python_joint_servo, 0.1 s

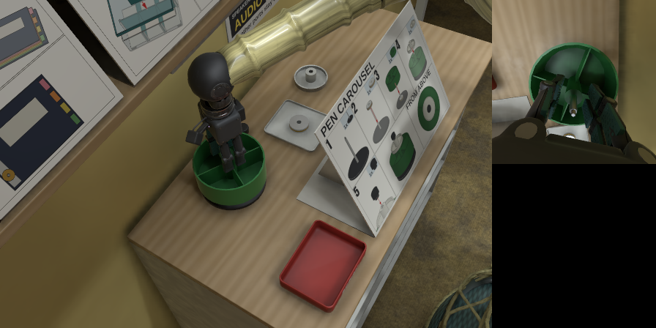R joints 120 0 62 70 -51 -78 -7, 806 198 113, 0 0 -100, 90 -43 0, 44. Torso joints 431. Camera 343 685 1001, 38 -44 -81, -83 -55 -9
arm.servo_j([2.093, -0.002, 1.081, 1.214, -0.897, -1.361, -0.117])
arm.gripper.move(0.044)
torso.move(0.431)

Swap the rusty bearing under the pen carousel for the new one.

arm.servo_j([2.090, -0.002, 1.076, 1.219, -0.899, -1.350, -0.115])
